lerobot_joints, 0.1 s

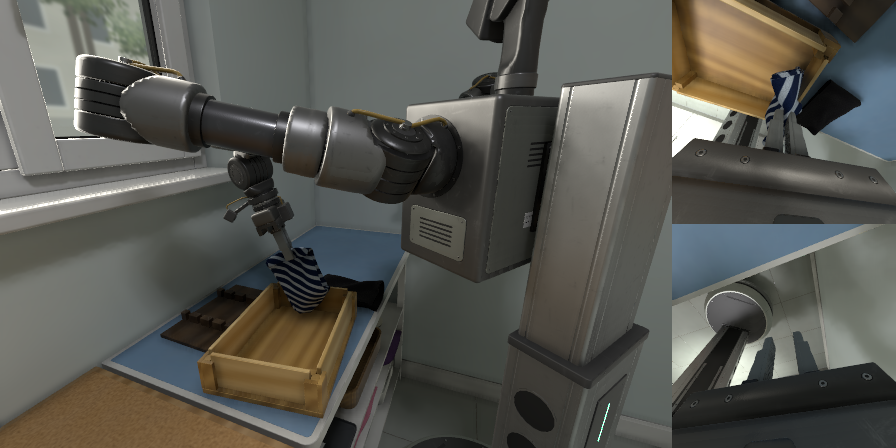R joints 118 27 -120 122 -68 19 -32, 427 -221 182, -12 -8 -99, 54 -84 0, 26. L joints 123 64 -124 134 -67 25 34, 337 330 182, -20 -28 -94, 82 -58 0, 5. Torso joints 705. Base. Camera -296 565 456, 83 -48 -29, -50 -86 -2
{"right_j1.pos": 118.1, "right_j2.pos": 27.0, "right_j3.pos": -120.1, "right_j4.pos": 122.3, "right_j5.pos": -67.5, "right_j6.pos": 19.3, "right_j7.pos": -32.2, "right_grip.pos": 24, "left_j1.pos": 123.0, "left_j2.pos": 64.4, "left_j3.pos": -123.7, "left_j4.pos": 133.6, "left_j5.pos": -67.0, "left_j6.pos": 24.8, "left_j7.pos": 33.8, "left_grip.pos": 4, "t1.pos": 704.5, "forward.pos": 0.0, "left.pos": 0.0, "turn_left.pos": 0.0}

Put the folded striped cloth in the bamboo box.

{"right_j1.pos": 118.1, "right_j2.pos": 27.0, "right_j3.pos": -120.1, "right_j4.pos": 122.2, "right_j5.pos": -67.5, "right_j6.pos": 19.3, "right_j7.pos": -32.2, "right_grip.pos": 24, "left_j1.pos": 119.0, "left_j2.pos": 70.2, "left_j3.pos": -126.1, "left_j4.pos": 135.2, "left_j5.pos": -67.0, "left_j6.pos": 19.5, "left_j7.pos": 29.1, "left_grip.pos": 1, "t1.pos": 704.6, "forward.pos": -0.1, "left.pos": 0.0, "turn_left.pos": 0.0}
